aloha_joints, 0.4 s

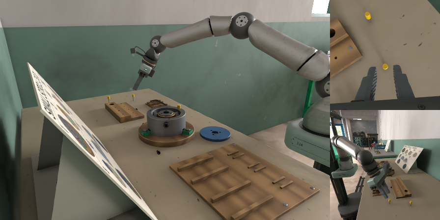R joints 71 56 28 56 -11 45 -25, 487 -638 73, 44 -25 -86, -49 -87 0, 26. Torso joints 452. Camera 905 367 348, -47 -82 -35, -86 50 -2
[1.247, 0.974, 0.486, 0.975, -0.194, 0.784, -0.436, 0.23, 0.452]

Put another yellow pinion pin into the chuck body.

[1.236, 0.993, 0.482, 0.950, -0.195, 0.793, -0.435, 0.23, 0.451]
